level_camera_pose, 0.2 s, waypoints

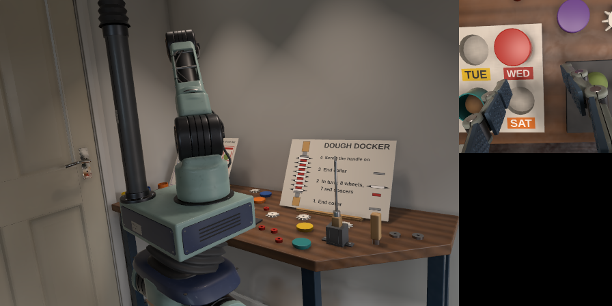R -131 346 1321, 10 98 19, 88 0 -47, 69. Base. Camera 472, -1 17 99, 100 8 0
R467586580510598519588500453069 B500500500

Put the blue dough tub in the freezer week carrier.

R467587580510598519588500453069 B497508500
